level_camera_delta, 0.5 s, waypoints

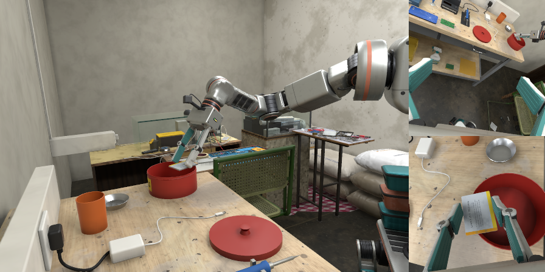R -78 268 859, -48 75 -45, -67 1 74, 55. L 693 47 595, -87 50 -5, -24 -32 92, 144. Camera 382, -1 22 97, 100 5 0

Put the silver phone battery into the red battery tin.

R449499535500502501487 L500500500
